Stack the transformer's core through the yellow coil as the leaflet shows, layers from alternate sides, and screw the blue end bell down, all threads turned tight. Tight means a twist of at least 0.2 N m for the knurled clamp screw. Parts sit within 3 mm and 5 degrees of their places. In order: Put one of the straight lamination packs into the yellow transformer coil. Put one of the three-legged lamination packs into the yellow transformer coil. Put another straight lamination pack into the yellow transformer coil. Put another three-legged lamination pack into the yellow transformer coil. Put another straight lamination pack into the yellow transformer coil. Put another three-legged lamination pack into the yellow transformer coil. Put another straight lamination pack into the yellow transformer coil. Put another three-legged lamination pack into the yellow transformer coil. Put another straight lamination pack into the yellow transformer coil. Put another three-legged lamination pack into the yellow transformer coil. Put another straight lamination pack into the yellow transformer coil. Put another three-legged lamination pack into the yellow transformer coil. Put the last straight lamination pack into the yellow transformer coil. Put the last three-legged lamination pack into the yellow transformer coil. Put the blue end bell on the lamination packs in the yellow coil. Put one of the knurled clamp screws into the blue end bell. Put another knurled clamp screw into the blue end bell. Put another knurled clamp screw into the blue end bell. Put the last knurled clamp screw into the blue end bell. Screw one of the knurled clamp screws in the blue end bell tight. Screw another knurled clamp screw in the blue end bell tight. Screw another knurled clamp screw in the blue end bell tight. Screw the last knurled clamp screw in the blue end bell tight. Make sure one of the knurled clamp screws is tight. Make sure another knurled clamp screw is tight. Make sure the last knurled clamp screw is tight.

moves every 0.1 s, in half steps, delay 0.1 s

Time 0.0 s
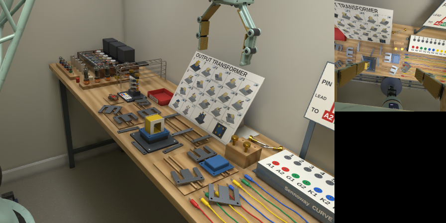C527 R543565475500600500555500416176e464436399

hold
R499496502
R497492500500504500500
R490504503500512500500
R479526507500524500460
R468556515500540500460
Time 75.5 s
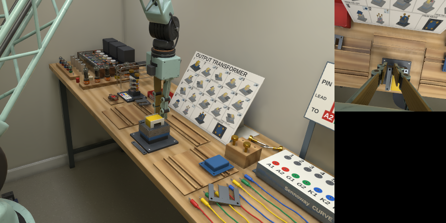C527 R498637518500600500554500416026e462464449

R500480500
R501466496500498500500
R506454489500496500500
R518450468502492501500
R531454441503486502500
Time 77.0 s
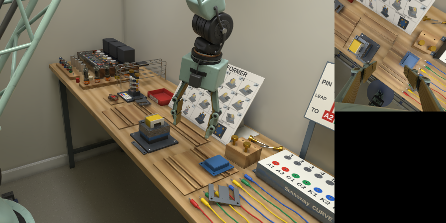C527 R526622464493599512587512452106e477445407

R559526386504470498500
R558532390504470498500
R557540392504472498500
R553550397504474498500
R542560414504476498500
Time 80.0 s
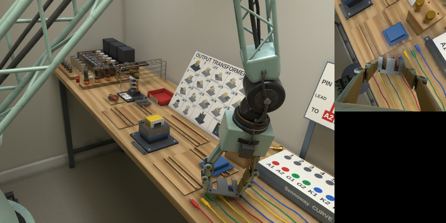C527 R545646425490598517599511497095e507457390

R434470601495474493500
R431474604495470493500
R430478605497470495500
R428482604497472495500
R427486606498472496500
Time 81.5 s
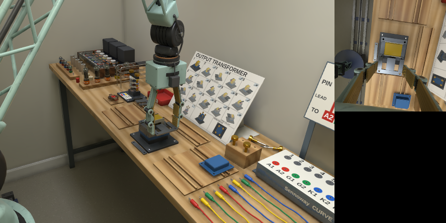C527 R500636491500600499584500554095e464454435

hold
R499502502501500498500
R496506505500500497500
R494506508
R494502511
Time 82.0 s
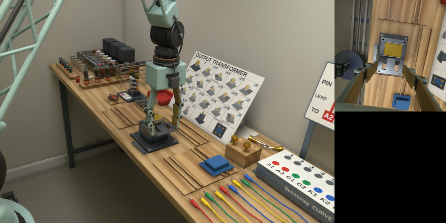C527 R500637491501600500584499554095e464454435

R490498515
R487498520
R483498525
R482498529
R482500529
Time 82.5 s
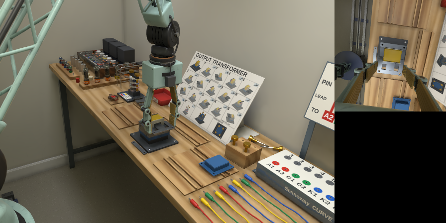C527 R498637495501600499584499554095e462456438

R482500526
R486500522
R490500515
hold
R498500503
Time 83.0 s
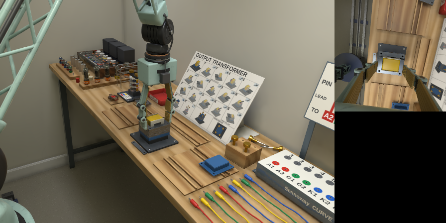C527 R493637502501600499584499554095e460457441

hold
hold
R501500498500500500510
hold
hold
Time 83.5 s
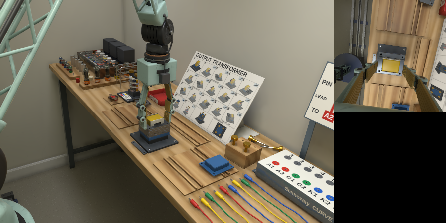C527 R493638502501600500584499554096e460457441

hold
R498498499
R498486499
R497470500500504500500
R492456494500520500500
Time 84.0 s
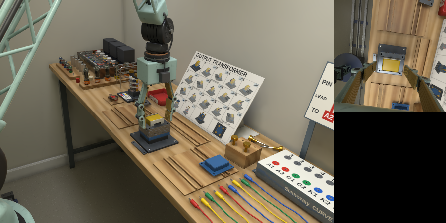C527 R493636502501600500584499554106e459456441

R484448488500538500500
R478454480500558500500
R473470476500572500500
R470488474499578502500
R470498474500580503500
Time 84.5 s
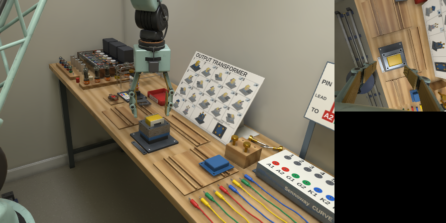C527 R488625497502600500600498509106e453449433

R471510472500580503500
R471522472499580502500
R470538474499580502500
R470554477499578502500
R476570479500564503500
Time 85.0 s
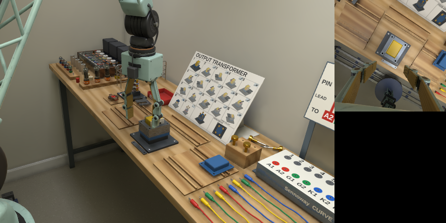C527 R480629491501600500583499444106e451447432

R482578484502546501500
R490566490500526500500
R494546495500510500500
R498522499500502500500
hold
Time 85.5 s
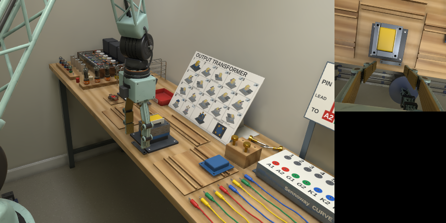C527 R476647487500600500556500417106e454455442

R500500500
hold
hold
R500506500
R501516498
R501528498
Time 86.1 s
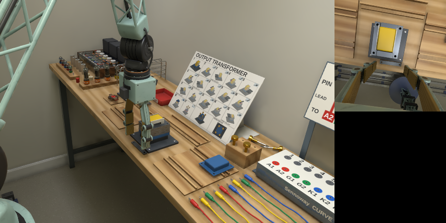C527 R476648487500600500557500418106e455456443

R500534500
R502530501
R500522500
R500512500
R500506500500500500484
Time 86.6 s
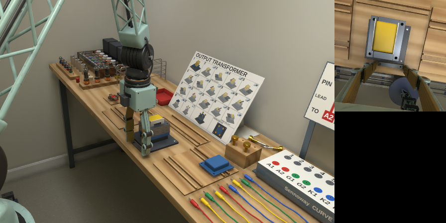C527 R477655487500600500557500418106e457461448

hold
R500500500
hold
hold
R500490500
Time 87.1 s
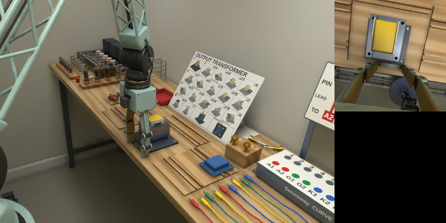C527 R476656487500600500557500418095e458462448

R500474500500500500494
R501448498500498500500
R503426500500494500500
R513402500500478500500
R524388501499460502500
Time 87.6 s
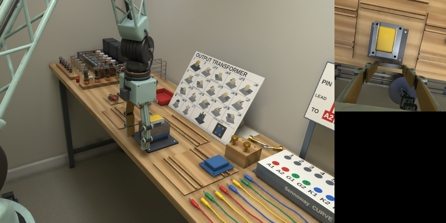C527 R477648487500600500558500418095e454455441

R534398502499442502500
R540418504497430500500
R545442505498426499500
R543460503498426499500
R543476506498424499500
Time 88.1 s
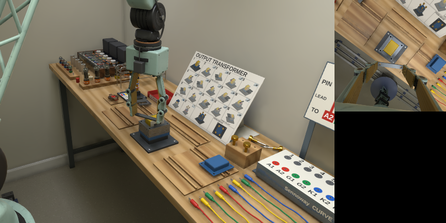C527 R484623487500600500589500454095e452443425

R542488508498424499500
R540502511500424500500
R536518513501426498500
R529536515501436498500
R518552519501450498500
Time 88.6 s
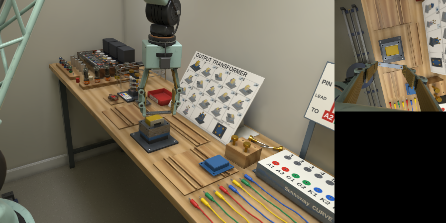C527 R496620490499600499595501530095e457445425

R510554520502466497500
R500544516502484497500
R495528506501494498500
R496512502
hold
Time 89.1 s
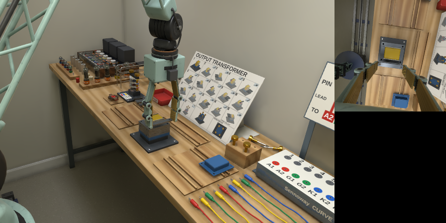C527 R498632494500600499584500555095e462453434

hold
hold
R495508509
R492516517500500497500
R492520517
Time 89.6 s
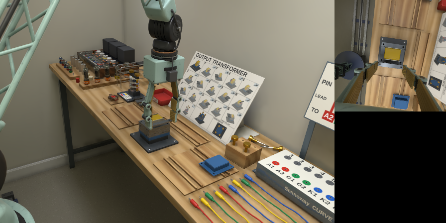C527 R498633494500600500584500555095e462453434

R494516508
R498508503
hold
hold
R500500500500500500510
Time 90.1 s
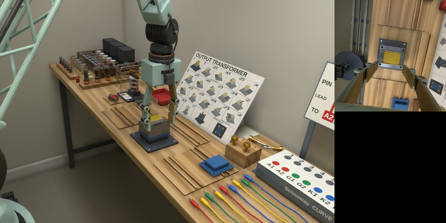C527 R497636497501600499584499555095e462455438

hold
hold
hold
R500498500
R499488502500502500500
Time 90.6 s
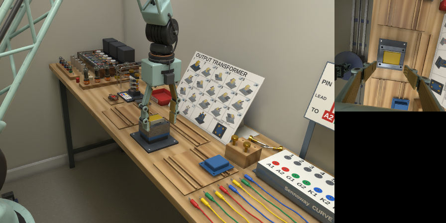C527 R497636497501600499584499555106e462455438

R498474506500504500500
R497460526499516502500
R498456554499532502496
R498464587499550502500
R495476610499562502500
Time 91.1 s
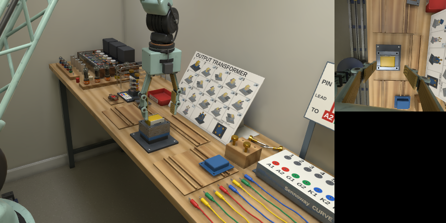C527 R496628502500600499590500544106e459453437

R492490626499570502500
R490498632500572503500
R490506632502572501500
R490514632502572501500
R487520633502570501500
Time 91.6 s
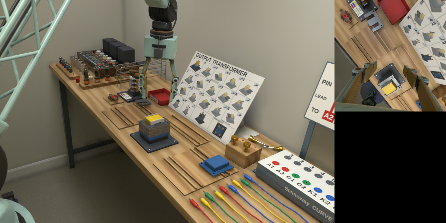C527 R494625538497600496597502476102e458467453

R486524631501566498500
R483532629501564498500
R480538626503562500500
R479546621503556500500
R475550615503548500500
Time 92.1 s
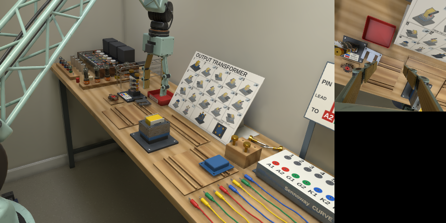C527 R490631568495600494570499429102e457491475

R473554596503536500500
R476552573504522498500
R480540548506512499500
R488528529
R495514513
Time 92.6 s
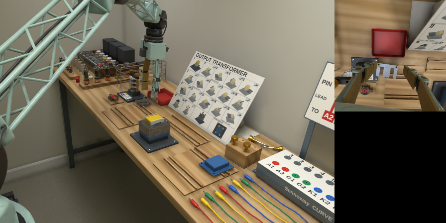C527 R483643590494600494547497412102e455516490

R496504505
hold
hold
R499508502
R499518502
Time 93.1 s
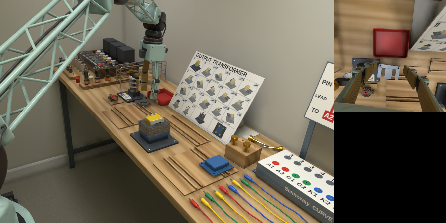C527 R482645592494600496546499411102e454517490

R498530503499502502500
R496536502
R497532500
R498518499
R500508500
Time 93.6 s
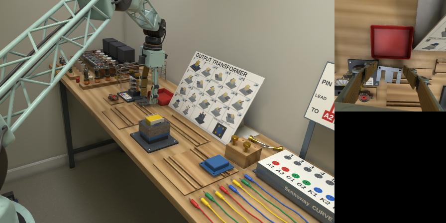C527 R482652592493600495546499411102e455522492

hold
hold
R500500500502500501488
hold
hold
